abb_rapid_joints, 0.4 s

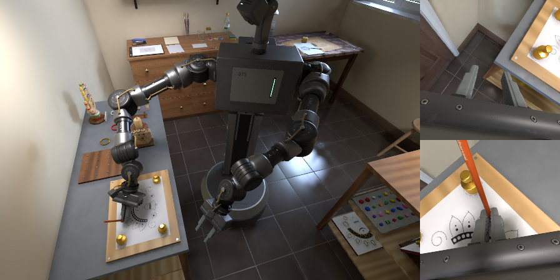R joints 62 60 -84 86 -31 -29 107, 640 -492 36, 64 -10 -76, -15 -99 0, 5. L joints 82 -13 -100 46 -43 -8 -79, 682 -160 99, 42 -42 -80, -71 -70 0, 42. Torso joints 748. Base. Camera 989 -110 883, -71 -7 -70, -12 99 1
T_ROB_R: MoveAbsJ [62.2,60.5,-84.1,86.2,-31.1,-29.3,106.8], vmax, fine, tool0;
T_ROB_R: g_MoveTo 5.4;
T_ROB_L: MoveAbsJ [81.8,-12.7,-100.2,45.9,-42.6,-8.2,-78.7], vmax, fine, tool0;
T_ROB_L: g_MoveTo 42.1;
Set_torso [747.6];
Set_base [0.0,0.0,0.0];

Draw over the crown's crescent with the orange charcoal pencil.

T_ROB_R: MoveAbsJ [61.8,61.2,-83.7,90.1,-32.2,-31.8,108.7], vmax, fine, tool0;
T_ROB_R: g_MoveTo 0.0;
T_ROB_L: MoveAbsJ [81.9,-12.6,-100.2,45.9,-42.6,-8.2,-78.6], vmax, fine, tool0;
